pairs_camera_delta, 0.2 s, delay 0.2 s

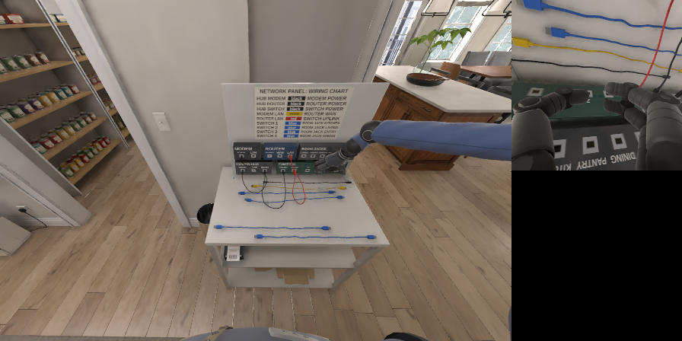R 385 2 987, -21 43 88, -97 -2 -23, 23, tips 0 -24 158, 15 21 160, -15 22 160. Base. Head 0 42. Camera 812, -1 -74 -67

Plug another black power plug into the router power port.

position x=+87 y=+31 z=+20 rotation rx=+9.7 ry=-6.7 rz=+1.1 grip=+1 thumb thumb_x=+0 thumb_y=+0 thumb_z=+0 index index_x=+0 index_y=+1 index_z=+0 middle middle_x=+0 middle_y=+0 middle_z=+0 | base forward=+0 left=+0 turn_left=+0.0 | head pan=+0.1 tilt=-0.1
